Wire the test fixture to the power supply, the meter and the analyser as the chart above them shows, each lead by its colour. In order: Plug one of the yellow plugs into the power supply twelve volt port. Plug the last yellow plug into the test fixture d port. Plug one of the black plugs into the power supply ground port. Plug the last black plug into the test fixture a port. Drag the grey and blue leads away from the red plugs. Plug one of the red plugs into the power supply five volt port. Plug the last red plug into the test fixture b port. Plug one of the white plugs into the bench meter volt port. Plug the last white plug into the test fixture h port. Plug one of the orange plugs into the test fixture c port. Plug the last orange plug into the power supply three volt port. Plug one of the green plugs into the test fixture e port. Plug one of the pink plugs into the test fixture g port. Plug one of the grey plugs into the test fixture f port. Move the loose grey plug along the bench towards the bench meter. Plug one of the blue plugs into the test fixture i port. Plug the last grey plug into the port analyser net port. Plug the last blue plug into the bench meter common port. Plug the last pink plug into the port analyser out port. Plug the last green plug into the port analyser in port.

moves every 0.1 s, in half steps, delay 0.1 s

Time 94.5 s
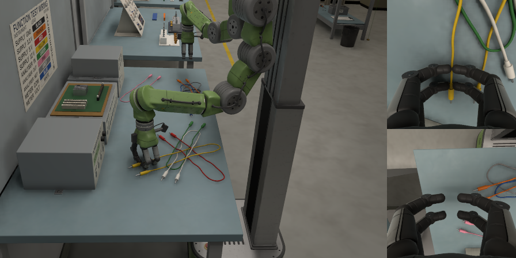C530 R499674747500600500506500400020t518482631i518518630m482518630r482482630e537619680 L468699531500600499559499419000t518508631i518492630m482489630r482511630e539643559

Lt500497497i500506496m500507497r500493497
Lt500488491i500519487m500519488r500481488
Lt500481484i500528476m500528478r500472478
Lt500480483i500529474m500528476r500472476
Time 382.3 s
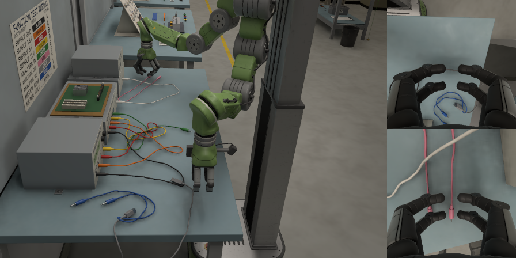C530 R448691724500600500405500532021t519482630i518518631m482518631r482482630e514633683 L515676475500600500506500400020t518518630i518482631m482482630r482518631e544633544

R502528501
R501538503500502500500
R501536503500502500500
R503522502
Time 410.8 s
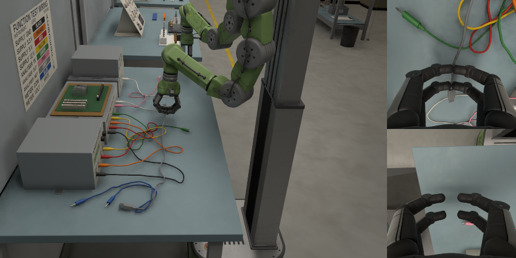C530 R499676747500600500507500400020t519482631i518518631m482518630r482482631e536626681 L481691614489599498402489485000t518507630i518496631m482492631r482508631e548642568

L507542504501500514500
L504524500499500509500
hold
L501500498
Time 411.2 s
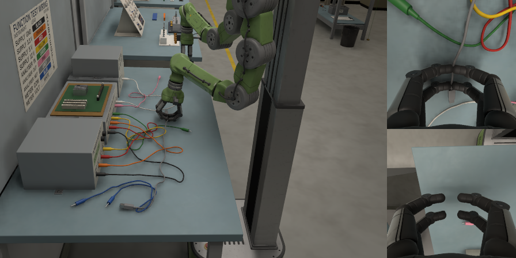C530 R499676747500600500507500400020t519482631i518518631m482518630r482482631e536626681 L482698615481598497403481486000t518507630i518496631m482492631r482508631e551643565

L501502498502500501500
hold
L502500497
hold
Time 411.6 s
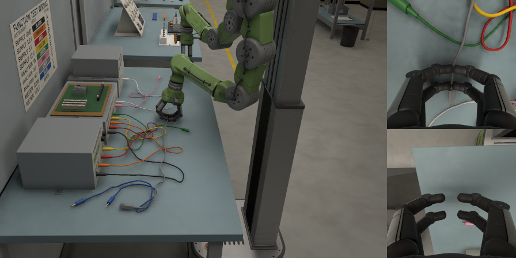C530 R499677747500600500507500400020t519482631i518518631m482518630r482482631e536626681 L482698615481598498403481486000t518507630i518496631m482492631r482508631e551643565

L501500498
hold
L501500498500500496500
L501502498501500489500
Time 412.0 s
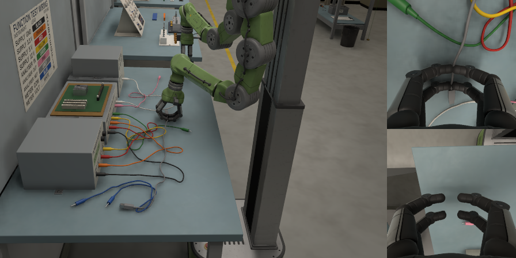C530 R499677747500600500507500400020t519482631i518518631m482518630r482482631e536626681 L482698615481598498403481486000t518507630i518496631m482492631r482508631e551643565

L501502498501500487500
L501502498502500485500
L499504497502500485500t500496498i500506496m500507496r500493496
L499504497502500488500i500507495
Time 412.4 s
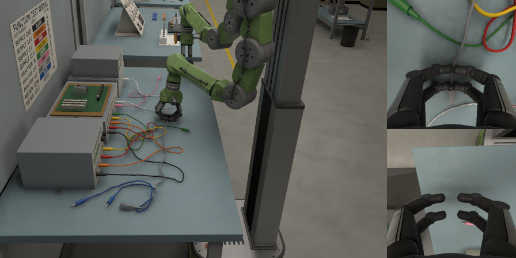C530 R499676747500600500507500400020t519482631i518518631m482518630r482482631e536626681 L482698615491600499402491485000t518507630i518496631m482492631r482508631e547643568

L501504498502500488500t500495497i500508494m500508495r500492495
L501504498501500487500t500494497i500509494m500509494r500491495
L501504498501500491500t500495498i500508495m500509495r500492496
Lt500497499i500506497m500506497r500495498
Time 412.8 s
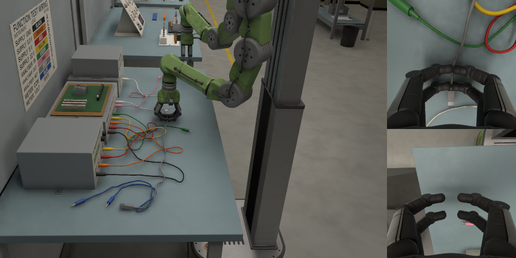C530 R499676747500600500507500400020t519482631i518518631m482518630r482482631e536626681 L482699615500600500401500485000t518507630i518496631m482492631r482508630e544642570

hold
hold
L499482497500494500500
L495462497500484500500
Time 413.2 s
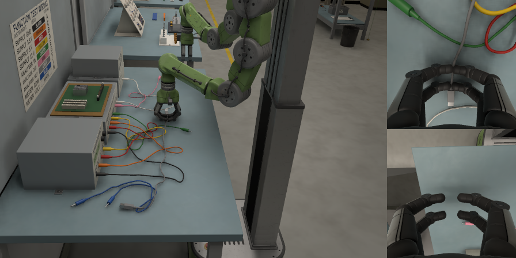C530 R499677747500600500507500400020t519482631i518518631m482518630r482482631e536626681 L482697615500600501401501484000t518507630i518496631m482492631r482508630e544642570

L480452498497462501500i500506496r500494497
L467456497494442499500t500496498i500507496m500508496r500493497
L456468500495426497500t500495497i500508495m500508495r500493496
L451482502495418497500i500509494m500509494r500492495
